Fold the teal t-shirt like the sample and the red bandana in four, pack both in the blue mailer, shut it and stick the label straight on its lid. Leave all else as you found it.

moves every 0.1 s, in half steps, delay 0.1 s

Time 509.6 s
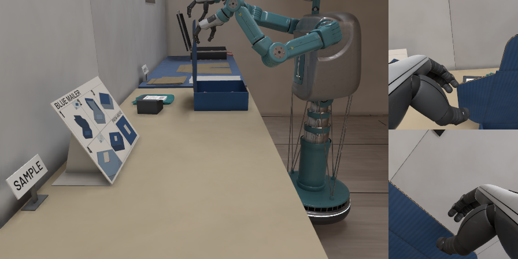C520 R501507723459591502409459503043t515518624i521576625m504576625e587508769 L512530653483582555595500530042t515482624i521425625m504425625e589547619

R494510500498500493500t500504500i500497500m500499500
R492514500499500489500t500501500m500498500
R490516499499498486500t500501500
R493518499498498485500t501507499i500495499m500496499
R496518499499500486500t500504500i500496500m500495500
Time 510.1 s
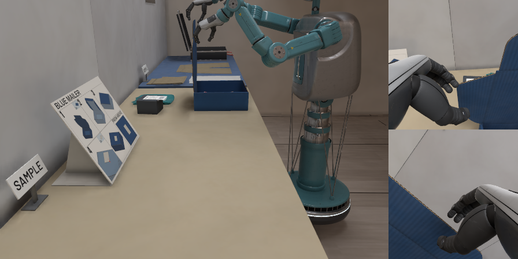C520 R499510723467594501406467503038t515520624i521573625m504574625e587507765 L512530653483582555595500530042t515482624i521425625m504425625e589547619

R497518500499500489500i500496500m500495500
R499516499500500492500t499502501i500497501m500496501
R499514501500500492500i500496500m500495500e504488490 Le500498500
R499508501501500493500t500503500i500496500m500495500e508482491
R500504500500500494500t500501500m500499500
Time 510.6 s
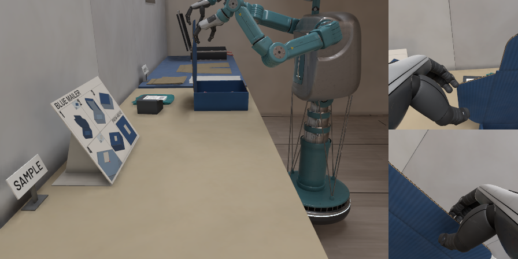C520 R499515723477597500403477503027t515526624i521567626m504568626e588505760 L512530653483582555595500530042t515482624i521425625m504425625e589547619

R499502499t501507498i500495499m500498499
Rt500502500i500499500m500499500
Rt500503500i500498500
Rt500505499i500496499m500497499
Rt500502500i500499500m500498500
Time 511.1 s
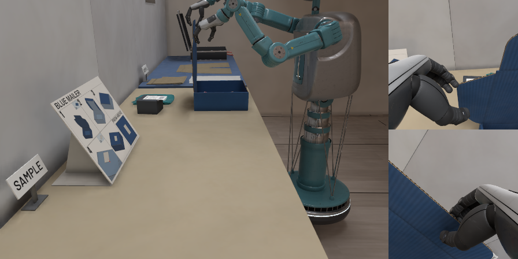C520 R499516723480598500402480503019t515530624i521563625m504564625e589503758 L512530653483582555595500530042t515482624i521425625m504425625e589547619

Rt500504499i500497499
Rt500498501i500501501
Rt500501500i500499500
Rt500507498i500496499m500497499
Rt500502500i500498500m500497500
Rt500502500i500498500m500499500
Rt500497502i500501501m500499501
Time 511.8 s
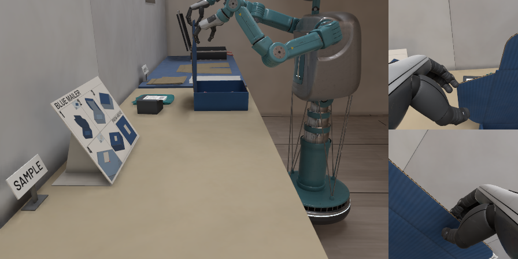C520 R499516723480598500402480503008t516536623i521558624m504560625e589503758 L512530653483582555595500530042t515482624i521425625m504425625e589547619

Rt500501500i500499500m500499500
Rt501507498i500495499m500497499
Rt500501500i500500501m500499500
Rt500504499i500498499m500498499e501492501
Rt500509497i499495498m500496499
Rt501513495i499491496m500495498
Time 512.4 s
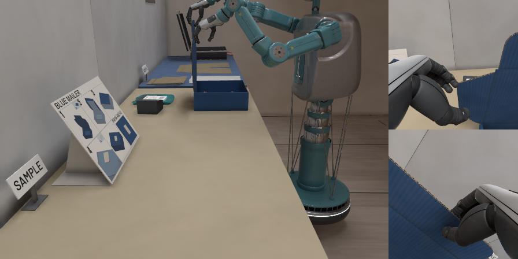C520 R499516723480598500402480503004t516538623i521556625m504558625e589503759 L512530653483582555595500530042t515482624i521425625m504425625e589547619

hold
Rt501511496i500492497m500497499
Rt501513495i500491496m500496498
R501498501i500490496
Rt502514495i499490496
Re503492506
R501498499
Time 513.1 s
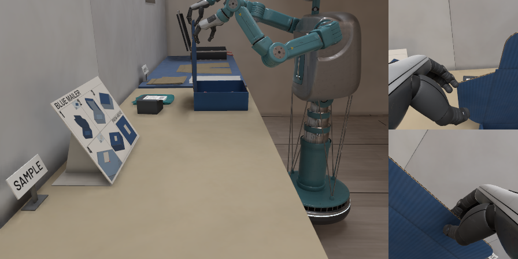C520 R499516723480598500402480503000t516541622i522554624m504555624e589503759 L512530653483582555595500530042t515482624i521425625m504425625e589547619

Ri499489495m501495498
hold
hold
hold
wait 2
R501498501
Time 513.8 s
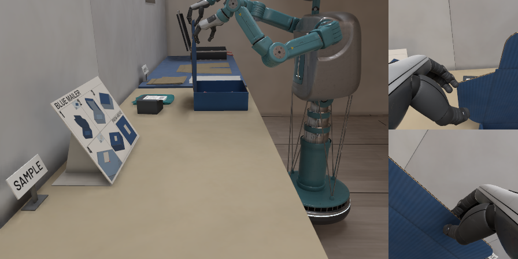C520 R499516723480598500402480503000t516542623i521554624m504555624e589502760 L512530653483582555595500530042t515482624i521425625m504425625e589547619

hold
hold
hold
R503500500500502508500
R506500500502502518500
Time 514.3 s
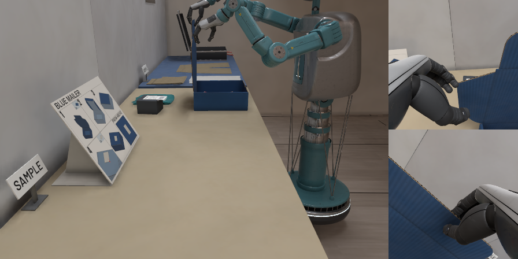C520 R499516723479598500402479503000t516542623i521554624m504555624e589502760 L512530653483582555595500530042t515482624i521425625m504425625e589547619

R509502502503500524500
R511500499503500527500
R514502499500500530500
R517504499500500533500
R518506501500500533500
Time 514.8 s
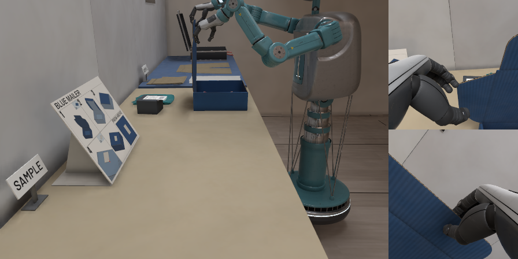C520 R501516723456590502410456504000t516542623i521555624m504555624e588507775 L512530653483582555595500530042t515482624i521425625m504425625e589547619

R520506499500500533500e505518545
R521508498501500531500
R521512498503500532500
R520514499502500534500
R517518499502500534500
